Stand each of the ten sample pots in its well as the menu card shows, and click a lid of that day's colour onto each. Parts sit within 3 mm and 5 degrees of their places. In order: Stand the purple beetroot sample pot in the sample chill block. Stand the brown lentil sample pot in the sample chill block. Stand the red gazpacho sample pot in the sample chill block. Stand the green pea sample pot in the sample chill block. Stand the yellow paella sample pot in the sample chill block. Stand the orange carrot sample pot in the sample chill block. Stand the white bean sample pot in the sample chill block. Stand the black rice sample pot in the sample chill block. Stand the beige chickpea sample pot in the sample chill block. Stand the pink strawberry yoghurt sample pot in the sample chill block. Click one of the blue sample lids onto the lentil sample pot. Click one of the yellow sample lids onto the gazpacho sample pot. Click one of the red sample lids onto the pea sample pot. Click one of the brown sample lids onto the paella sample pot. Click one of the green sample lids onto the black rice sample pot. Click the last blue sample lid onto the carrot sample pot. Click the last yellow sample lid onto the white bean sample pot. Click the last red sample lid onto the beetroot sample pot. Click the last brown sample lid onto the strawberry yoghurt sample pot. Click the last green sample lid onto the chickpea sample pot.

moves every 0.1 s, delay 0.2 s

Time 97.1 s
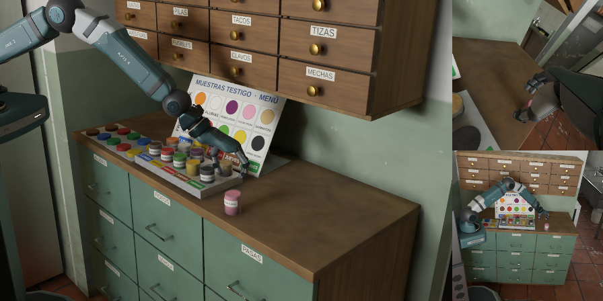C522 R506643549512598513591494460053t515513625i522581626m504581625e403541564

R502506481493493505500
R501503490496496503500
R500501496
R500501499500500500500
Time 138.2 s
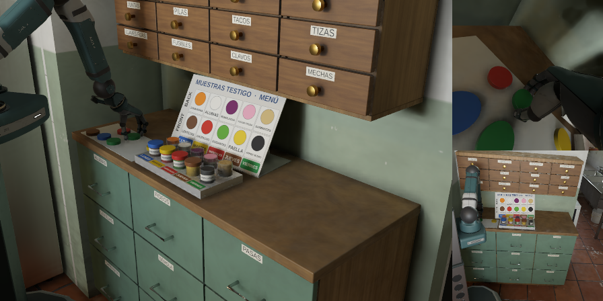C522 R415664677500600500568500574046t515515625i522576625m504576625e375530629

Rt501509499i500494500m500498500
R501500500i500493499m500497499
R501492499m500496499
R503482497500501500500t500508499
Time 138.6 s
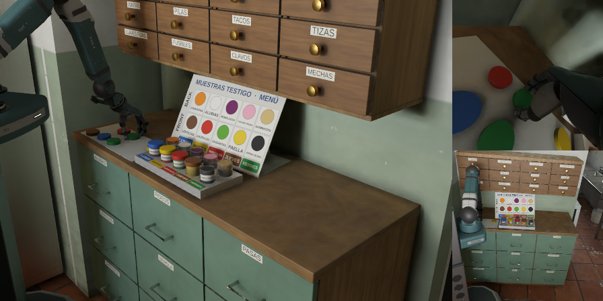C522 R415664677500600500568500574047t515516624i521578626m504578625e375530629

R508472488500503500500m500498500
R515469478500506500500
R524472467500509501500
R529477460500511501500
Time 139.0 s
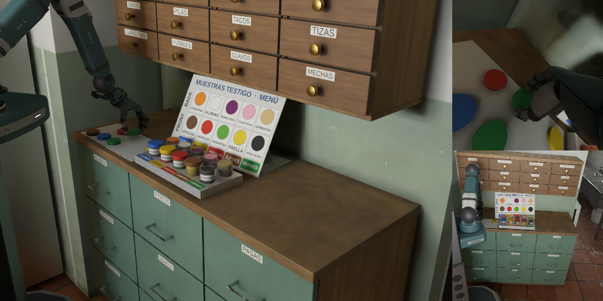C522 R416657676500600500569500572046t515516624i521577625m504577625e373525625

R532483456500512500500
R534486453499512500500
R535488452499513500500
R535490452500513500500
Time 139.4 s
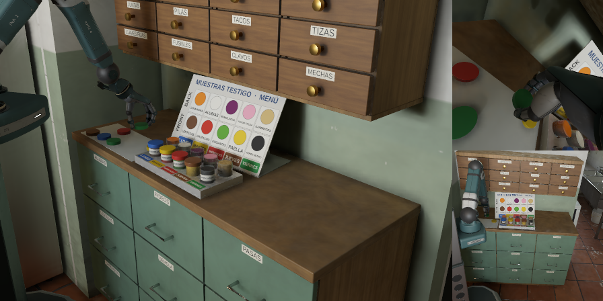C522 R427647661500600500579500561046t515516624i521577625m504577625e373518614

R535491451500513500500
R535492451499512500500
R535493450499512500500
R534495450500512500500
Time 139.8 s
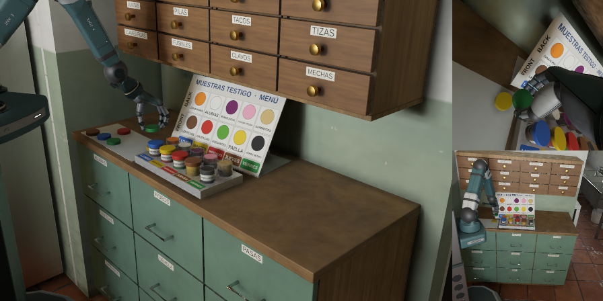C522 R441643642499600500589500546046t515516624i521577625m504577625e376515604

R534495450500512499500
R534496450500512499500
R534497450500511500500
R534497450499511500500
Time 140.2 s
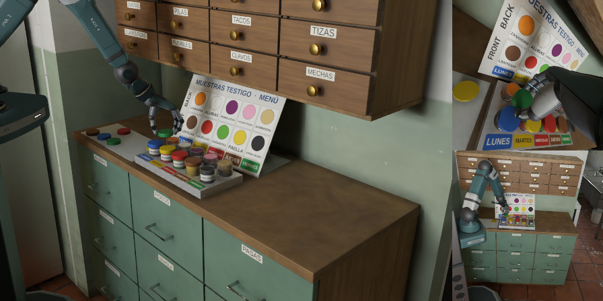C522 R455641623499600500596501530046t515516624i521577625m504577625e380516596

R533497450499511500500
R533498450500510499500
R533500450500510499500
R533502450500510500500
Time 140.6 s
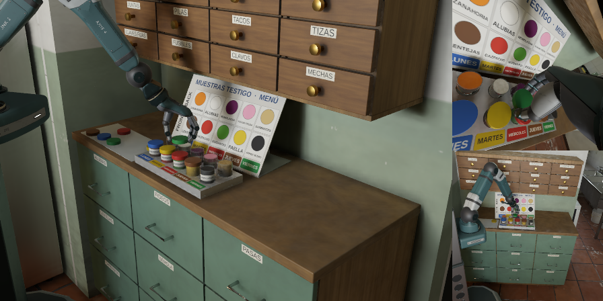C522 R468639604499600500599501514046t515516624i521577625m504577625e385518588

R532506451500509500500
R529510453499508499500t501506500i500495500
R523513462499506499500t500502500i500498500m500499500
R516514472500504499500t500501500i500499500
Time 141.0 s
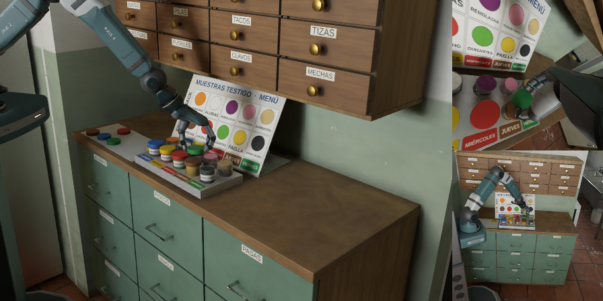C522 R482640584499600500600501500046t515516624i521577625m504577625e392524580

R508509485500502499500
Ri500499500
hold
hold
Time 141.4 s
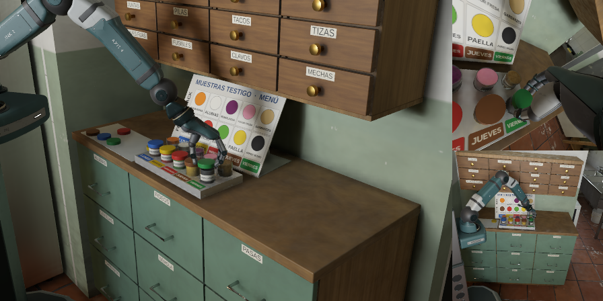C522 R489645573499600500600501493048t515515625i521578626m504577625e398531575

R500500499500500500500
hold
R500502500501502500500t500503500
R501505501503504500500i500498500
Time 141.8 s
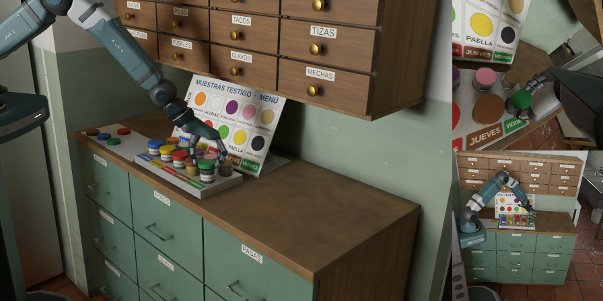C522 R489645572500600500600500493048t515515625i521578626m504577625e398531575

R501508501
R500510500t501508499i499495499m501498500
R499511500t502522495i499486497m501493498
R499511500t503535490i499478495m500488497
